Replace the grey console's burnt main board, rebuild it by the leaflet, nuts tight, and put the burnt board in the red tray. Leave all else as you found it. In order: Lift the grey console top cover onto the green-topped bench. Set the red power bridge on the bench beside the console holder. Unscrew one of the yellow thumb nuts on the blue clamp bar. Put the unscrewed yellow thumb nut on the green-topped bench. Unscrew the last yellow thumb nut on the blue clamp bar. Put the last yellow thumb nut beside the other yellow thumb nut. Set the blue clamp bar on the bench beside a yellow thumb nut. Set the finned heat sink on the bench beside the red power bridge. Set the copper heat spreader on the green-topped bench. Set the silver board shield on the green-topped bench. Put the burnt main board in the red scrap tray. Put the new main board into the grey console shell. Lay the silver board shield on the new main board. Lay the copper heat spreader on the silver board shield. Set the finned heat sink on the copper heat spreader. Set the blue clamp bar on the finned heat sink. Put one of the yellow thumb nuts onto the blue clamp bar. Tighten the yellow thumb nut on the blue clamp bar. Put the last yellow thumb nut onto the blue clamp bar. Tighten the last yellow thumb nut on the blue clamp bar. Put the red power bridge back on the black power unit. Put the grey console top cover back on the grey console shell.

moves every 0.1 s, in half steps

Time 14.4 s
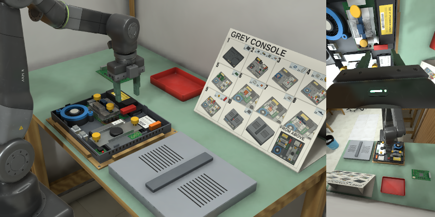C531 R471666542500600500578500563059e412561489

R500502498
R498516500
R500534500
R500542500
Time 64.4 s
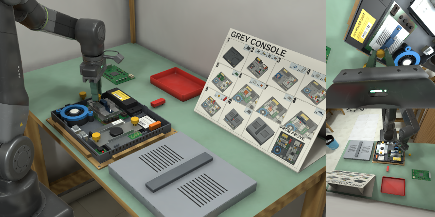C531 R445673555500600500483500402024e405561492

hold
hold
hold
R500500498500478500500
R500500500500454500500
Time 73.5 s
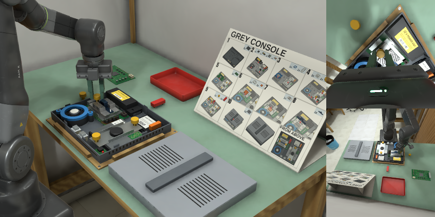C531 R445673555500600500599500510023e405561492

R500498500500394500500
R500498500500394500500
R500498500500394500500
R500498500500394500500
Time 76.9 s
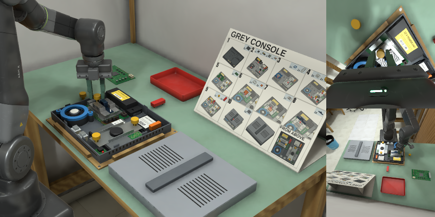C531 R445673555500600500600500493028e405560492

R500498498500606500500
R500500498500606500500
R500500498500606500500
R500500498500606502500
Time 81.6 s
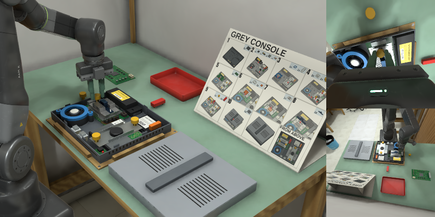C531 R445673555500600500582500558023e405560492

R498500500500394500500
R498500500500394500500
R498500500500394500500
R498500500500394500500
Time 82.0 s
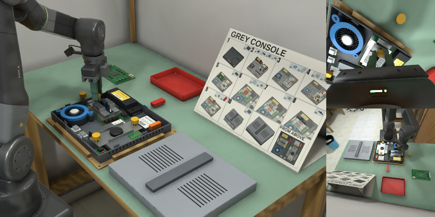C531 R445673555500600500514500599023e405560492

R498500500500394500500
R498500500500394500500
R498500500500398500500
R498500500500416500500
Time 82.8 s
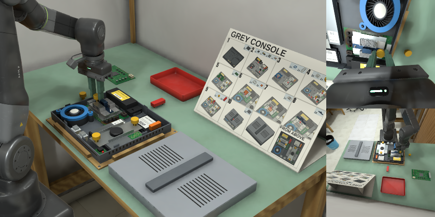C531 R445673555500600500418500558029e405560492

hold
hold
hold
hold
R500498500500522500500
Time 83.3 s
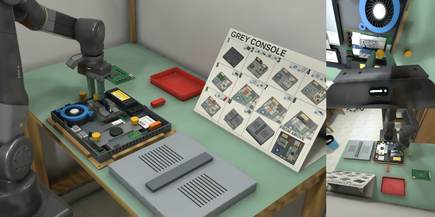C531 R444673555500600500420500560029e404560492

R500498500500548500500
R500500498500576500500
R500500498500596500500
R500500498500604500500
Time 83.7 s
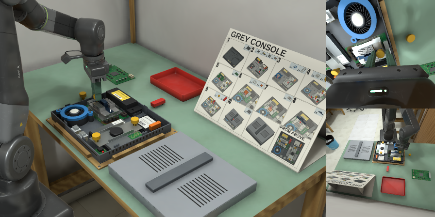C531 R444673555500600500470500595029e405560492

R500500500500606500500
R500498500500606500500
R500498498500606500500
R500500498500606500500
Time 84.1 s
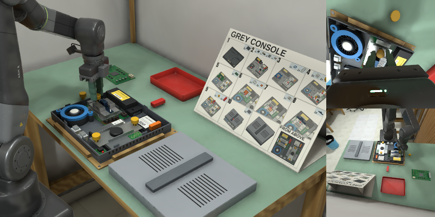C531 R444673555500600500549500587029e405560492

R500500498500606500500
R500498500500606500500
R500498500500606500500
R500500498500606500500
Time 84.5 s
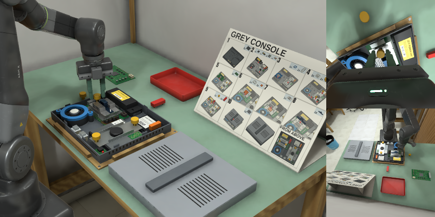C531 R445673555500600500597500523029e405560492

R500500498500606500500
R500500498500606500500
R500498498500606500500
R500498498500606500500
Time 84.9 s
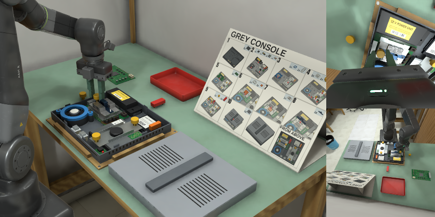C531 R445673555500600500583500445029e405560492

R500500500500606500500
R500500500500604500500
R500500500500604500500
R500498498502606500500
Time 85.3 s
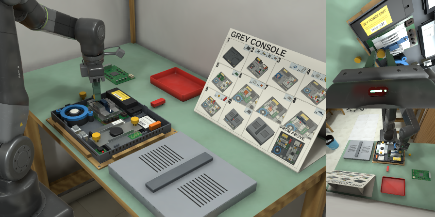C531 R445673555500600500518500402029e405561492

R500498498502606500500
R500498498500606500500
R500500500500606500500
R500500500500606500500
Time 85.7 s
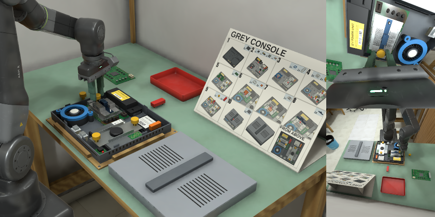C531 R445673555500600500440500420029e405560492

R500500498500606500500
R500500498500606500500
R500500498500602500500
R500498498502584500500
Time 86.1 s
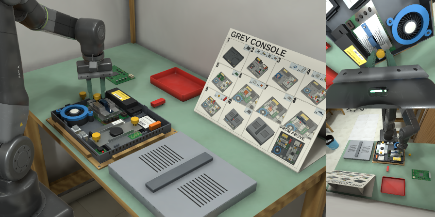C531 R445673555500600500401500485029e405561492

R500498498502560500500
R500498498500532500500
R500500500
hold
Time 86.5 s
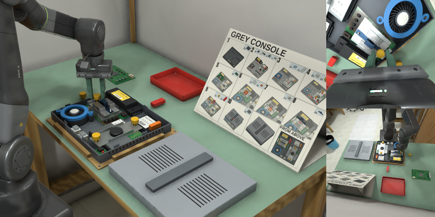C531 R445673555500600500400500506029e405560492

R500500500500498500471
hold
R500498498
hold
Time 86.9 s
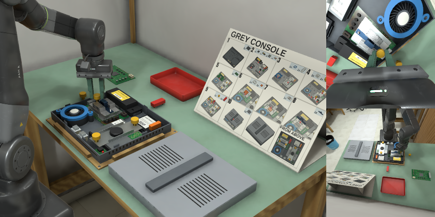C531 R445673555500600500400500506023e405561492

hold
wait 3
R500498498500478500500
R500498498500452500500
R500498498500426500500
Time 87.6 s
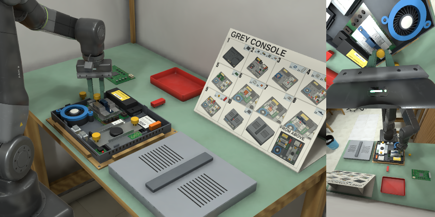C531 R445673555500600500401500488023e405561492

R500498498500404500500
R500498498500396500500
R500498498500394500500
R500498498500394500500
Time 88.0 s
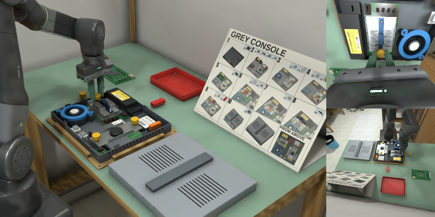C531 R444673555500600500437500422023e405561492

R500498498500394500500
R502498500500394500500
R502498500500394500500
R502498500500394500500
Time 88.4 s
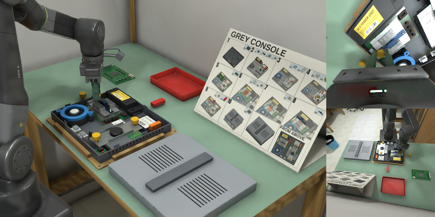C531 R444673555500600500514500401023e405560492

R500498500500394500500
R500498500500394500500
R500498500500394500500
R500498500500394500500
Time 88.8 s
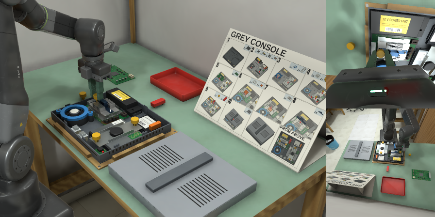C531 R444673555500600500582500443023e404560491

R500498500500394500500
R500498500500394500500
R500498502500394500500
R500498502500394500500
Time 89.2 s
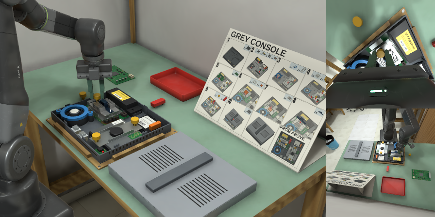C531 R445673555500600500598500520023e405560491

R500498500500394500500
R498498500500394500500
R498498500500396500500
R498498500500394500500
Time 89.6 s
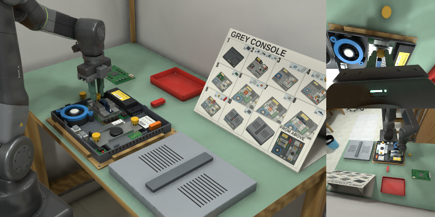C531 R445673555500600500553500585023e405560491

R498498500500394500500
R498498500500394500500
R498498500500394500500
R498498500500394500500
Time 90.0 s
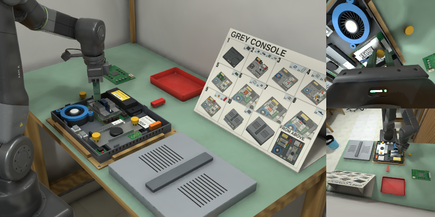C531 R445673555500600500474500597023e405560491

R498498498500398500500
R498498498500418500500
R498498498500440500510
R498498498500468500505
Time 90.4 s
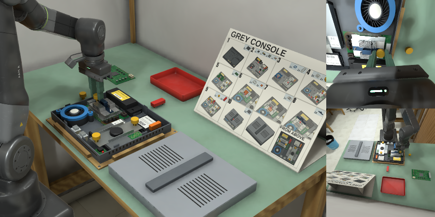C531 R445673555500600500422500562023e405560491

R498498498500490500500
hold
hold
hold
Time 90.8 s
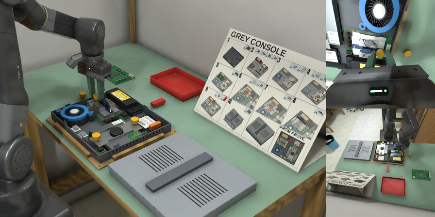C531 R444673555500600500419500558028e404560491

hold
hold
R500500498500522500500
R500500498500548500500
R500500500500574500500
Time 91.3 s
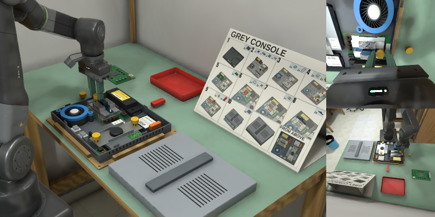C531 R444673555500600500431500572028e404560491

R500498500500594500500
R500498498500600500500
R500498498500602500500
R500500498500604500500
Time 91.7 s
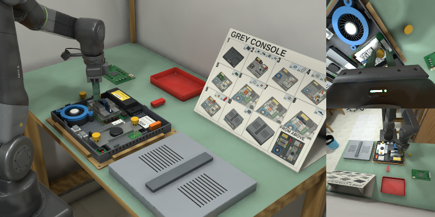C531 R444673555500600500498500600028e404560491

R500500500500604500500
R500500500500602500500
R500498498500602500500
R500498498500604500500
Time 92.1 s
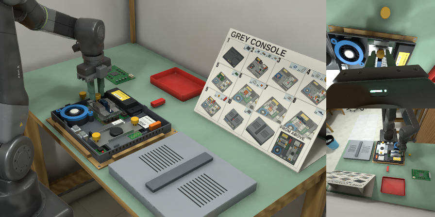C531 R445673555500600500570500571028e404560491

R500500498500604500500
R500500500500602500500
R500500500500602500500
R500498498500602500500
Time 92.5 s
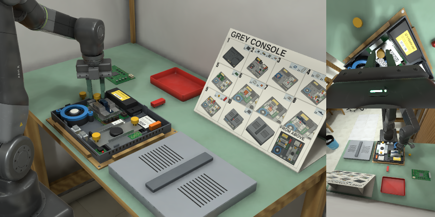C531 R445673555500600500600500500028e404560492

R500498498500602502500
R500500498500604502500
R500500498500604500500
R500500498500602500500
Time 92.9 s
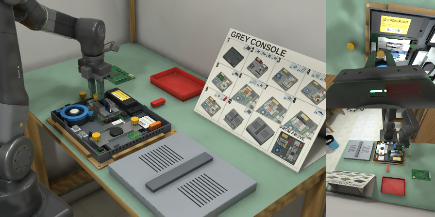C531 R445673555500600500570500428028e405560492

R500498500500602500500
R500498500500604500500
R500500498500604500500
R500500498500602500500
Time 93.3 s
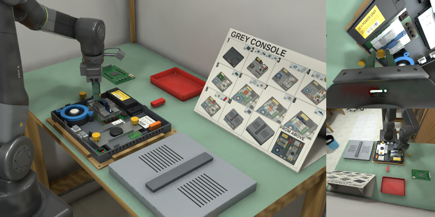C531 R445673555500600500498500400028e405560492

R500500500500602500500
R500498500500602500500
R500498498500600500500
R500500498500582500500
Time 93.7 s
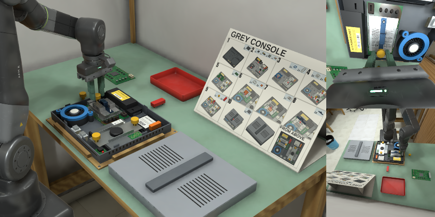C531 R445673555500600500428500431028e405561492

R500500498500558500500
R500498498500530498500
hold
R500500500502500500500
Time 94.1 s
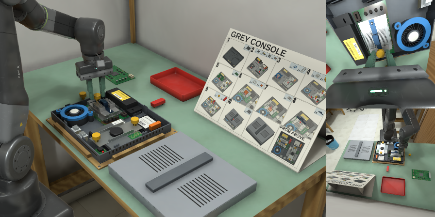C531 R445673555500600500412500453028e404560492

R500500500502500500472
R500500498500500500500
hold
hold
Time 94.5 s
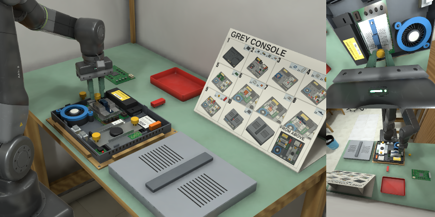C531 R445673555500600500412500453023e404560491

hold
hold
R500498498500478500500
R500498498500452500500
R500498498500428500500
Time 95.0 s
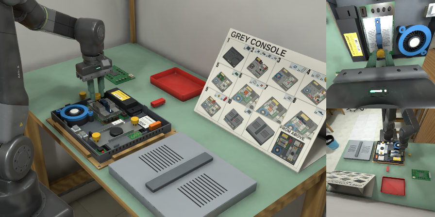C531 R445673555500600500426500432023e404560491

R500498498500408500500
R500498498500400500500
R500498498500398500500
R500498498500398500500
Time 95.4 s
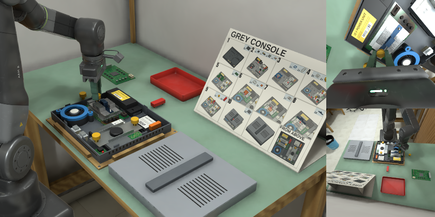C531 R444673555500600500494500400023e404560491

R500498498500398500500
R500498500500398500500
R500496500500398500500
R500496500500398500500
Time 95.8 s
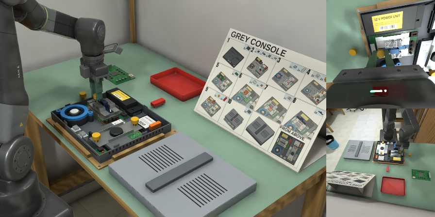C531 R444673555500600500566500425023e405560491

R500496500500398498500
R500496500500398498500
R500496500500398500500
R500496500500398500500
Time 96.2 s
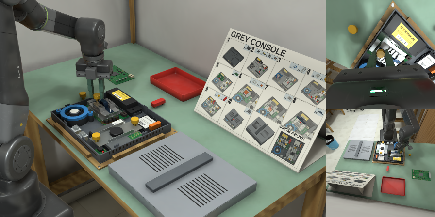C531 R445673555500600500600500494023e405560491

R500496500500398500500
R500496500500398500500
R500496500502398500500
R500496500502398500500
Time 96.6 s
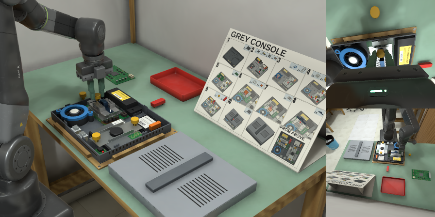C531 R445673555500600500575500566023e405560491

R498494500500398500500
R498494500500398500500
R498494500500398500500
R500494498500398500500
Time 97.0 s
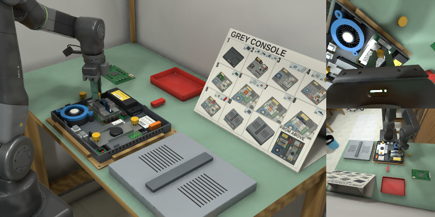C531 R445672555500600500506500600023e404560491

R500498498500398500500
R500500498500398500500
R500500498500402500500
R500500498500420502500
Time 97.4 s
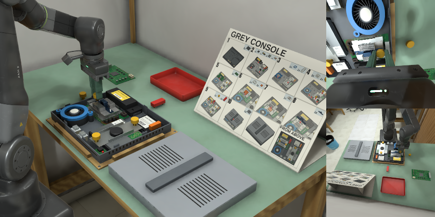C531 R445672555500600500436500577023e404560491

R500498498500442502500
R500498498500470500500
hold
hold
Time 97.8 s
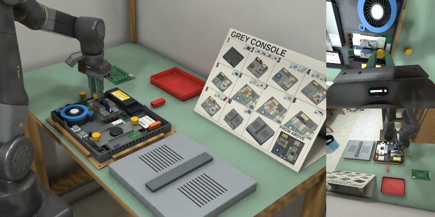C531 R445672555500600500422500563023e404560491

R500478500
R498456502500504500500
R498454510502520500500
R495466521500538500500
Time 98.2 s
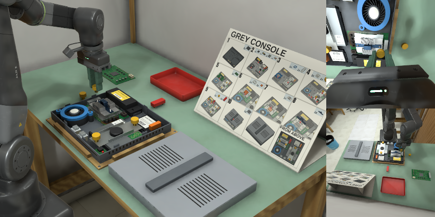C531 R444664557500600500430500571023e403560488

R493480535500562500500
R491494546500582500500
R488500552500592500500
R488500554500596500500
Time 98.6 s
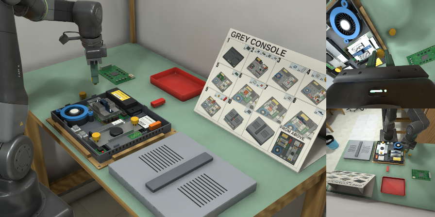C531 R442663568500600500485500599023e404561494

R488498554502598500500
R488498554502596500500
R489500548500586500500
R490504540500574502500
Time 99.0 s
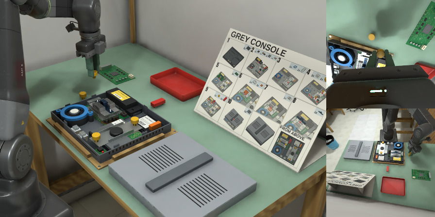C531 R439663579500600499552500586023e404564503

R494520529502556502500
R495536519502538500500
R497554509500520500500
R498562502
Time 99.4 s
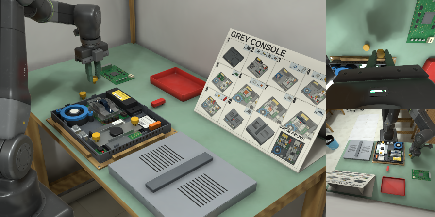C531 R439673583500600500571500570023e405567510

R500558498
R500544498
R500530498
R500518498
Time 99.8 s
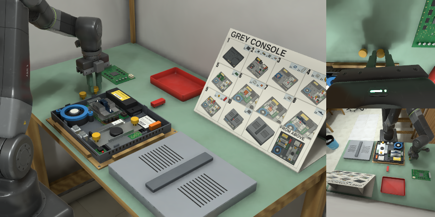C531 R438682583500600500571500570023e407569515

hold
hold
R502500498500500500510
R502500498500500500509
hold
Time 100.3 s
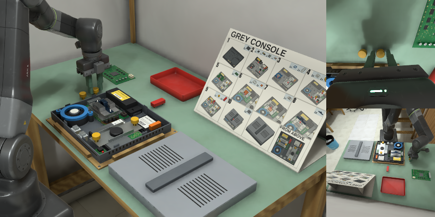C531 R439682583500600500571500570033e407569515

hold
R500494498
R500476498
R500456498
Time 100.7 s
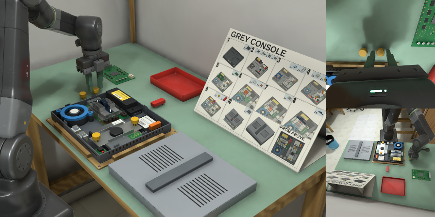C531 R439679583500600500571500570032e407569514

R499436496
R501428492500502500492
R506438475
R515458453500504500500
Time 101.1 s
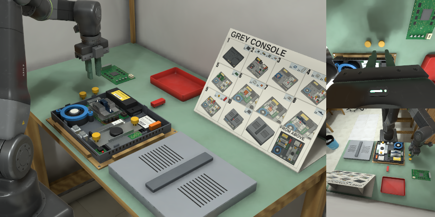C531 R440666580500600500572500570024e405565506

R525480425500506500500
R531494408500506500500
R532498402500508500500
R531498406500508500500
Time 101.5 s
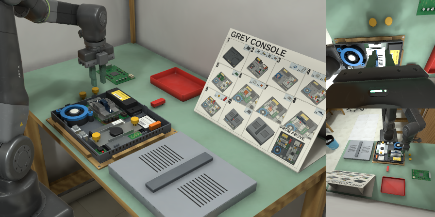C531 R446664560500600501576500565024e405561493

R527500421500506500500
R521502436498504498500
R514504457498502498500
R507506477500502500500
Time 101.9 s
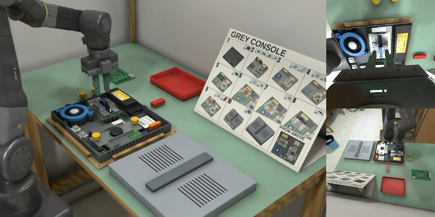C531 R451665548500600500577500563024e403559484

R502504490
hold
hold
R500500500
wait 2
